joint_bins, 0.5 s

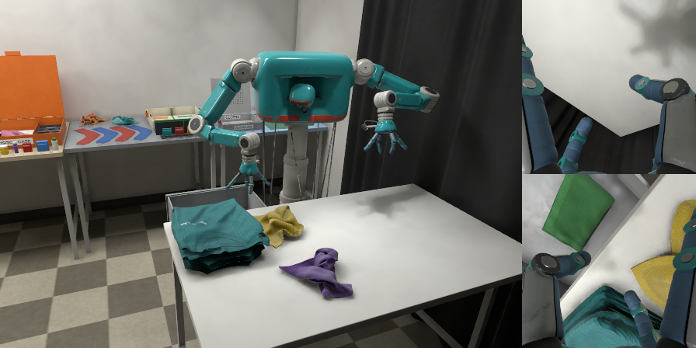R joints -2 39 -36 122 29 -93 40, 255 -272 905, 3 0 -100, 99 10 3, 55, tips 0 -34 123, 94 0 110, 0 34 123, -95 0 110. L joints 29 67 -40 140 51 -91 75, 352 291 1098, 34 1 -94, -93 -12 -34, 60, tips 0 37 123, 95 0 110, 0 -37 123, -95 0 110. Torso joints 656. Base. Camera 1773 -472 1615, -91 15 -39, 15 99 3

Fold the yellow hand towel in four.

140 95 137 105 112 116 173 112 128 128 128 128 128 128 128 128 128 128 128 128 128 128 128 128 128 128 128 122 128 128 128 128 128 128 128 128 128 128 128 128 128 128 128 128
